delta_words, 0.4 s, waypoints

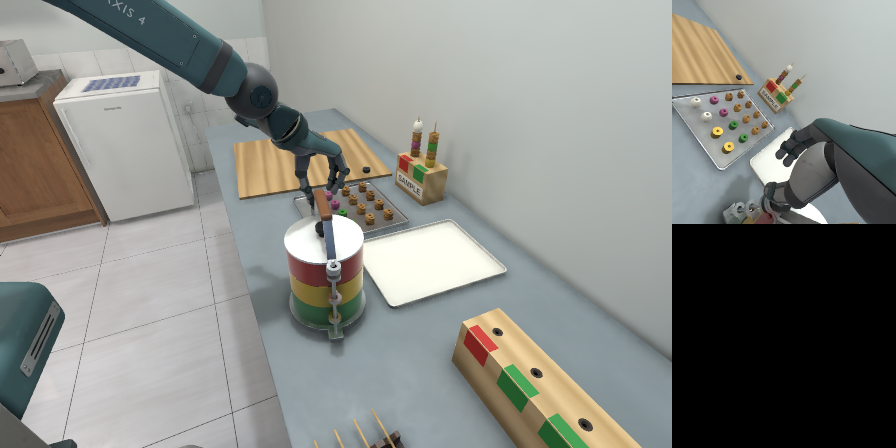R -37 340 587, 0 100 0, 83 0 56, 33, tips 15 23 124, 23 71 125, 6 71 125. Base. Camera 1382, -1 58 81, 100 2 0

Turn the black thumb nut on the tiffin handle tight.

R right 18 down 1 near 2 cw 1 open 1t500500500m500500500 B500500500
